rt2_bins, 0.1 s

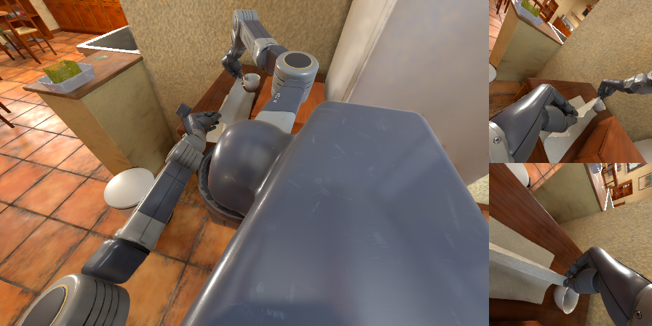R 294 -844 113, -25 -40 -88, 96 -24 -17, 0, tips 14 39 126, 19 54 126, 2 49 126, -12 47 122, -28 48 109. L 281 -549 111, -42 -89 -18, -91 40 13, 0, tips 14 -40 125, 22 -49 125, 4 -51 126, -13 -47 122, -27 -49 110. Camera 53 -79 473, 17 -62 -76, -96 -27 0

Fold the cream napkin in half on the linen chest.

0 134 128 120 126 131 129 255 128 128 128 128 128 128 128 128 128 128 128 128 128 128 128 133 128 120 129 133 134 255 128 128 128 128 128 128 128 128 128 128 128 128 128 128 128
